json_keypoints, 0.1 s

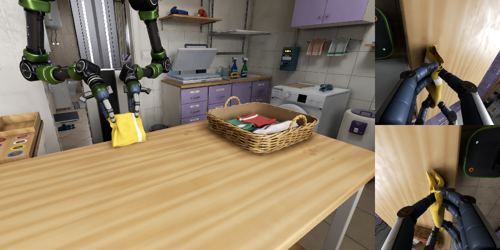R 364 -60 990, 26 21 -94, -96 0 -27, 0, tips 0 -8 146, 12 7 147, -12 7 148. L 365 42 993, 49 -14 -86, 87 0 49, 0, tips 0 8 146, 12 -6 148, -12 -7 148. Base. Camera 1187 -195 1263, -79 49 -36, 53 85 0
{"right": {"points": [332.7, -85.2, 1102.7, 373.7, -60.3, 992.2, 354.4, -60.3, 986.9], "thumb": [0.0, -8.3, 146.4], "index": [11.5, 6.7, 147.2], "middle": [-11.5, 6.6, 148.2]}, "left": {"points": [306.0, 58.6, 1096.9, 373.2, 42.2, 998.4, 355.8, 42.2, 988.5], "thumb": [0.0, 7.8, 146.2], "index": [11.5, -6.4, 148.0], "middle": [-11.5, -6.7, 147.5]}, "base": [0.0, 0.0, 0.000]}

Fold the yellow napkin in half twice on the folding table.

{"right": {"points": [345.4, -83.7, 1119.0, 392.8, -60.7, 1010.7, 373.9, -60.7, 1004.3], "thumb": [0.0, 10.1, 137.2], "index": [11.5, -6.9, 141.1], "middle": [-11.5, -10.0, 140.3]}, "left": {"points": [334.5, 59.0, 1116.9, 392.9, 42.0, 1013.0, 374.7, 41.9, 1004.7], "thumb": [0.0, -10.2, 137.4], "index": [11.5, 9.1, 141.0], "middle": [-11.5, 8.2, 140.7]}, "base": [-0.2, 0.0, 0.000]}
